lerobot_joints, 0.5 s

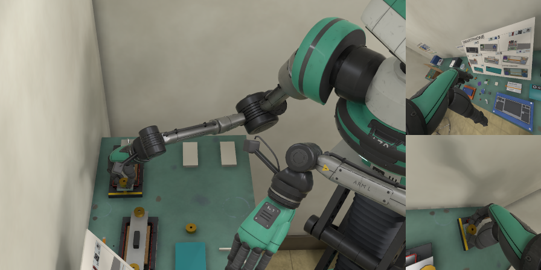R joints 1 30 18 100 -5 -93 71, 384 -553 58, 1 0 -100, 6 -100 0, 23, tips 15 29 124, 24 65 126, 6 68 125, -10 41 57, -22 41 52. L joints 103 21 -90 101 64 -86 82, 492 -36 313, 0 0 -100, -100 0 0, 96, tips 15 12 123, 21 -106 124, 4 -106 125, -13 -107 122, -28 -104 102. Torso joints 319. Base. Camera 1017 326 1183, -54 -51 -67, -68 73 1
{"right_j1.pos": 0.6, "right_j2.pos": 30.4, "right_j3.pos": 17.8, "right_j4.pos": 99.8, "right_j5.pos": -4.7, "right_j6.pos": -93.2, "right_j7.pos": 70.6, "right_grip.pos": 24, "right_thumb_x.pos": 14.8, "right_thumb_y.pos": 28.9, "right_thumb_z.pos": 124.4, "right_index_x.pos": 24.1, "right_index_y.pos": 65.2, "right_index_z.pos": 125.5, "right_middle_x.pos": 5.7, "right_middle_y.pos": 67.9, "right_middle_z.pos": 125.1, "right_ring_x.pos": -9.6, "right_ring_y.pos": 41.1, "right_ring_z.pos": 57.3, "right_little_x.pos": -21.8, "right_little_y.pos": 41.2, "right_little_z.pos": 52.2, "left_j1.pos": 103.4, "left_j2.pos": 20.8, "left_j3.pos": -89.6, "left_j4.pos": 101.5, "left_j5.pos": 63.6, "left_j6.pos": -86.2, "left_j7.pos": 81.5, "left_grip.pos": 100, "left_thumb_x.pos": 15.0, "left_thumb_y.pos": 12.0, "left_thumb_z.pos": 123.1, "left_index_x.pos": 21.1, "left_index_y.pos": -105.6, "left_index_z.pos": 124.2, "left_middle_x.pos": 4.0, "left_middle_y.pos": -106.2, "left_middle_z.pos": 125.3, "left_ring_x.pos": -12.6, "left_ring_y.pos": -106.9, "left_ring_z.pos": 121.5, "left_little_x.pos": -28.1, "left_little_y.pos": -104.4, "left_little_z.pos": 102.2, "t1.pos": 319.3, "forward.pos": 0.0, "left.pos": 0.0, "turn_left.pos": 0.0}

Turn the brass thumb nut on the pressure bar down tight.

{"right_j1.pos": -24.4, "right_j2.pos": 45.5, "right_j3.pos": 30.1, "right_j4.pos": 101.3, "right_j5.pos": 45.1, "right_j6.pos": -55.4, "right_j7.pos": 10.0, "right_grip.pos": 27, "right_thumb_x.pos": 14.8, "right_thumb_y.pos": 26.9, "right_thumb_z.pos": 124.4, "right_index_x.pos": 24.3, "right_index_y.pos": 67.5, "right_index_z.pos": 125.6, "right_middle_x.pos": 5.7, "right_middle_y.pos": 68.4, "right_middle_z.pos": 125.0, "right_ring_x.pos": -9.7, "right_ring_y.pos": 40.4, "right_ring_z.pos": 57.8, "right_little_x.pos": -21.6, "right_little_y.pos": 41.2, "right_little_z.pos": 52.6, "left_j1.pos": 103.3, "left_j2.pos": 20.8, "left_j3.pos": -89.7, "left_j4.pos": 101.4, "left_j5.pos": 63.6, "left_j6.pos": -86.1, "left_j7.pos": 81.5, "left_grip.pos": 100, "left_thumb_x.pos": 15.0, "left_thumb_y.pos": 12.0, "left_thumb_z.pos": 123.1, "left_index_x.pos": 21.1, "left_index_y.pos": -105.6, "left_index_z.pos": 124.2, "left_middle_x.pos": 4.0, "left_middle_y.pos": -106.2, "left_middle_z.pos": 125.3, "left_ring_x.pos": -12.6, "left_ring_y.pos": -106.9, "left_ring_z.pos": 121.5, "left_little_x.pos": -28.1, "left_little_y.pos": -104.4, "left_little_z.pos": 102.2, "t1.pos": 319.6, "forward.pos": 0.0, "left.pos": 0.0, "turn_left.pos": 0.0}
